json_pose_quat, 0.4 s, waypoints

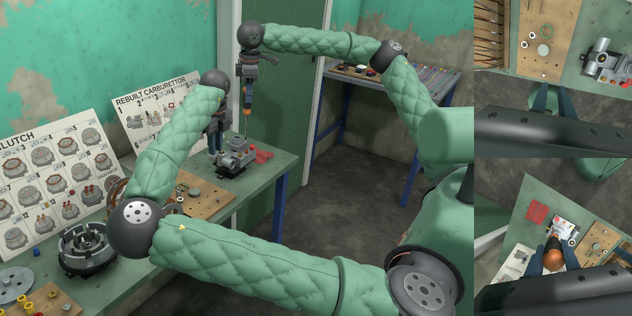R 776 -180 1118, 0 0 -100, -65 76 0, 33. L 733 44 1028, 0 0 -100, 0 -100 0, 21. Base. Camera 49 835 1626, 52 -68 -52, -79 -61 2
{"right": {"position": [0.776, -0.180, 1.118], "rotation": [0.000, -0.348, 0.937, 0.000], "gripper": 0.033}, "left": {"position": [0.733, 0.044, 1.028], "rotation": [0.002, 1.000, -0.002, 0.000], "gripper": 0.021}, "base": [0.000, 0.000, 0.000]}

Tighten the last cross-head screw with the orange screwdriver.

{"right": {"position": [0.778, -0.182, 1.118], "rotation": [0.000, -0.651, 0.759, 0.001], "gripper": 0.000}, "left": {"position": [0.733, 0.044, 1.027]}}
